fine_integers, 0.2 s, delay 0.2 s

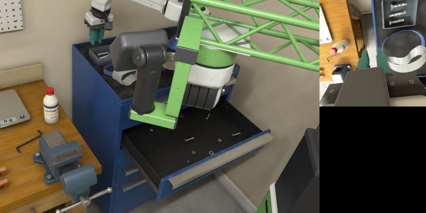R 739 -432 1127, 14 -12 -98, -66 -75 0, 20. Camera 383 743 1821, 4 -78 -63, -97 -17 16
73938,-43211,112708,28660,-10801,2642,2024

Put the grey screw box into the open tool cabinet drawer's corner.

75758,-50990,107971,28178,-11565,2968,2024
